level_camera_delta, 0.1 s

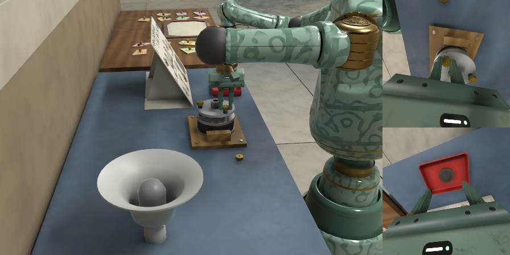R 140 563 1614, 0 100 0, -1 0 -100, 75. L 104 564 1193, 1 100 1, -100 1 2, 20. Base. Camera 688, -1 47 88, 100 1 0

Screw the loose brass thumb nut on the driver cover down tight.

R500500499500500500500 L499500498499563501481 B500500500
